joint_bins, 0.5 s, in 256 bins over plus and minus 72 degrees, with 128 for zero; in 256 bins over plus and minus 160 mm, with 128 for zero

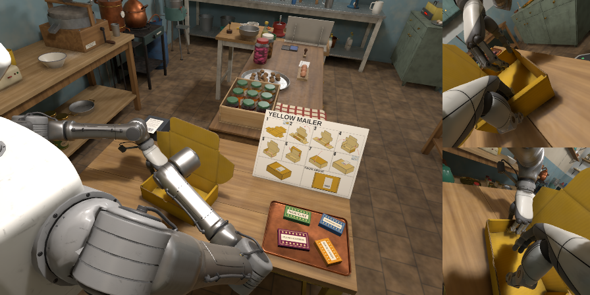R joints 34 24 -59 114 30 -76 32, 503 37 97, -13 -1 -99, 68 72 -10, 50, tips 13 19 134, 25 82 135, 6 88 137, -12 83 131. L joints 36 46 -52 99 80 -61 -47, 559 172 34, 0 5 -100, 2 100 5, 4, tips 17 -42 132, 25 -62 134, 6 -62 134, -11 -61 130. Torso joints 811. Base. Camera -33 -444 885, 68 37 -63, 51 -86 5

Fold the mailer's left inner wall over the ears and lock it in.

133 107 119 120 118 119 140 117 128 128 128 128 128 128 128 127 128 128 128 128 128 128 128 128 128 128 128 0 127 128 128 128 128 128 128 128 128 128 128 128 128 128 128 128
